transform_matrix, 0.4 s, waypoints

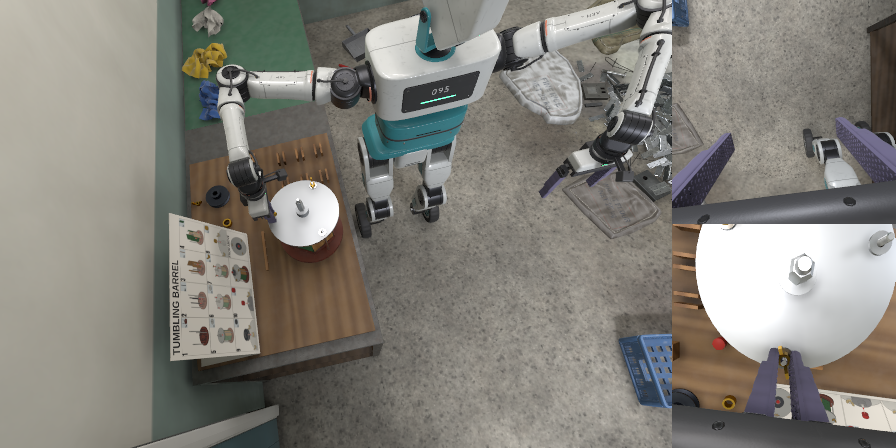R 281 -544 203, 0 0 -100, 100 -1 0, 14. L 428 311 241, 0 0 -100, 0 -100 0, 128. Base. Camera 785 -353 1163, -41 0 -91, 21 97 -10
right matrix: 0.009 1.000 -0.003 0.281 1.000 -0.009 0.004 -0.544 0.004 -0.003 -1.000 0.203; gripper: 0.014
left matrix: 1.000 0.001 0.001 0.428 0.001 -1.000 0.000 0.311 0.001 0.000 -1.000 0.241; gripper: 0.128
base: 0.000 0.000 0.000

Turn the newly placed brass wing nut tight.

right matrix: 0.409 0.913 -0.001 0.281 0.913 -0.409 0.006 -0.545 0.005 -0.003 -1.000 0.203; gripper: 0.000
left matrix: 1.000 0.000 0.000 0.428 0.000 -1.000 0.000 0.311 0.000 0.000 -1.000 0.241
